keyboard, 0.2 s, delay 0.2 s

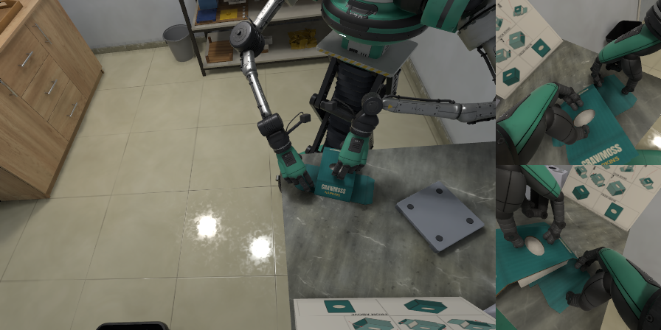R 93 816 471, 32 95 5, 25 -3 -97, 50, tips 16 17 124, 24 81 125, 7 83 124, -10 41 64, -21 39 58. L 199 770 478, -9 99 14, 34 -11 94, 37, tips 15 -21 124, 24 -73 125, 6 -73 126, -10 -40 66, -21 -39 60. Base. Camera 834, -10 83 54, 99 12 0

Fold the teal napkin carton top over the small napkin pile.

R> z5 L> r1 k2 j1 x1 thumb 1 1 0 middle 0 0 -1
